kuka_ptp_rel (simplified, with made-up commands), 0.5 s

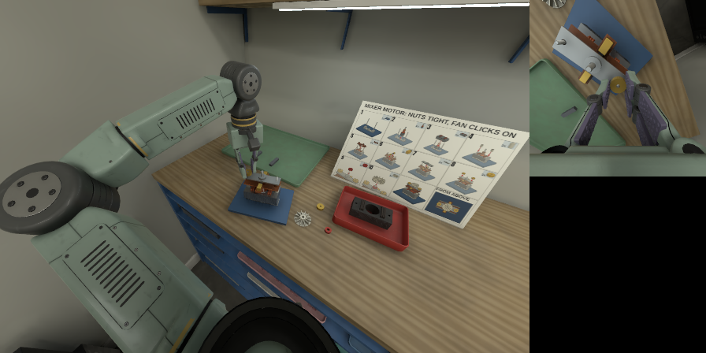R joints -67 107 70 106 67 103 110, 659 78 1003, 0 0 -100, -42 91 0, 22. Torso joints 614. Base. Head 3 42. Camera 240 4 1350, 74 4 -67, 5 -100 0

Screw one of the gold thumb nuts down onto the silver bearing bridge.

PTP_REL {A1 1.15, A2 -2.64, A3 -1.70, A4 0.10, A5 2.01, A6 2.53, A7 50.31}
GRIP(13.3)
SET_torso({t1 0.9})
